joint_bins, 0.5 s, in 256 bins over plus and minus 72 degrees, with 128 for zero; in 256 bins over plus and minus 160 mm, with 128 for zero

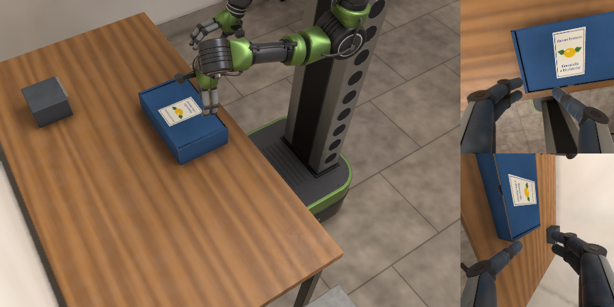R joints -45 -33 124 -13 -77 46, 353 -100 183, 85 1 -52, 52 0 85, 45, tips 0 -32 145, 12 30 147, -12 30 146. L joints -9 -1 103 41 -101 91, 446 89 168, 5 -2 -100, -26 -96 0, 46, tips 0 32 145, 12 -31 147, -12 -31 147. Torso joints 787. Base. Camera 857 865 1099, -32 -51 -80, -85 53 1

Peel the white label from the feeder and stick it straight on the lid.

128 128 128 128 128 128 91 128 128 128 128 128 128 128 128 128 129 127 130 128 127 128 92 128 128 128 128 128 128 128 128 128 128 128 128 128
